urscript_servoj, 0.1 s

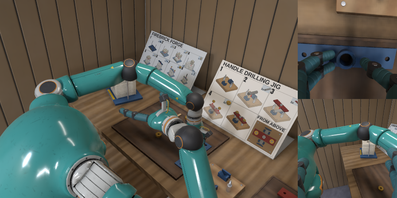R joints 54 65 20 139 128 -57 82, 301 -92 362, 1 99 -14, 100 -2 -1, 126, tips 0 -75 146, 12 74 147, -12 74 147. L joints 124 24 -92 68 -73 72 -101, 538 -100 43, 2 -11 -99, -98 -19 0, 41, tips 0 30 145, 12 -29 146, -12 -29 146. Torso joints 399. Base. Camera -75 -728 895, 43 70 -57, 85 -53 0
servoj([0.9457, 1.1269, 0.3433, 2.4280, 2.2415, -0.9980, 1.4311]) # right
rq_move(0) # right
set_thumb([0.000, -0.075, 0.146]) # right
set_index([0.012, 0.074, 0.147]) # right
set_middle([-0.012, 0.074, 0.147]) # right
servoj([2.1595, 0.4110, -1.6111, 1.1882, -1.2776, 1.2548, -1.7680]) # left
rq_move(172) # left
set_thumb([0.000, 0.030, 0.145]) # left
set_index([0.012, -0.029, 0.146]) # left
set_middle([-0.012, -0.029, 0.146]) # left
set_torso([0.399])
set_base([0.000, 0.000, 0.0000])

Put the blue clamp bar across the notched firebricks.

servoj([2.1479, 0.4013, -1.6162, 1.1813, -1.2870, 1.2435, -1.7670]) # left
rq_move(216) # left
set_thumb([0.000, 0.019, 0.145]) # left
set_index([0.012, -0.017, 0.146]) # left
set_middle([-0.012, -0.017, 0.146]) # left
